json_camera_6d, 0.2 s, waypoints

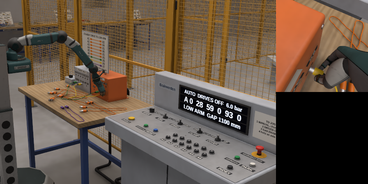R -300 16 3155, -4 58 81, 45 74 -50, 4, tips 14 34 123, 15 61 125, 7 45 63. Base. Camera 1824, 2 -96 -28
{"arm": {"position": [-0.300, 0.016, 3.155], "rotation": [0.891, -0.348, 0.293, 0.453, 0.736, -0.503], "gripper": 0.004, "thumb": [0.014, 0.034, 0.123], "index": [0.015, 0.061, 0.125], "middle": [0.007, 0.045, 0.063]}, "base": [0.000, 0.000, 0.000]}

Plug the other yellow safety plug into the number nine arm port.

{"arm": {"position": [-0.303, 0.016, 3.153], "rotation": [0.888, -0.353, 0.293, 0.457, 0.734, -0.502], "gripper": 0.000, "thumb": [0.019, 0.067, 0.107], "index": [0.022, 0.026, 0.106], "middle": [0.007, 0.045, 0.063]}, "base": [0.000, 0.000, 0.001]}
